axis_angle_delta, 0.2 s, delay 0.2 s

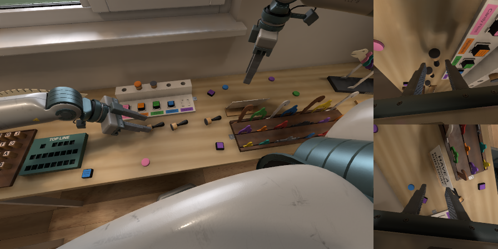R 447 -399 190, 0 -1 -100, -74 67 0, 50. L 465 23 57, 3 -63 -77, 100 5 0, 50. Base. Camera 119 -26 548, 49 -19 -85, -35 -94 0

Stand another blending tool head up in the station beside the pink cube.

right position: 0.0 0.0 0.0
left position: 0.0 0.1 -1.6; rotation: -0.38 -0.91 -0.15 0.4
